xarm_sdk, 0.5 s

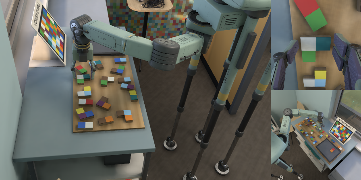R 726 -82 37, 0 0 -100, -98 17 0, 66. Base. Camera 943 936 879, -32 -68 -66, -93 35 9
arm.set_servo_cartesian([726.0, -82.3, 37.0, -179.9, 0.2, -99.9])
arm.set_gripper_position(467)
base.move(0.0, 0.0, 0.0)

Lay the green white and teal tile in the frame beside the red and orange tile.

arm.set_servo_cartesian([726.0, -82.3, 34.0, -179.8, 0.2, -99.9])
arm.set_gripper_position(339)
